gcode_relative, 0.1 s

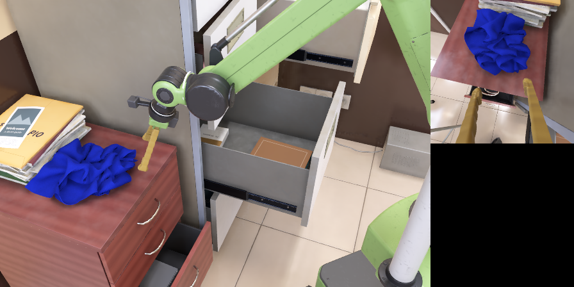R 551 621 327, 25 32 -91, 92 -37 12, 96. Camera -339 740 1112, 71 -26 -66, -37 -93 -3

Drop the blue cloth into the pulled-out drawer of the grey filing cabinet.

G91 G1 X10.0 Y21.5 Z1.9 A0.7 B0.6 C-2.9 S96.0
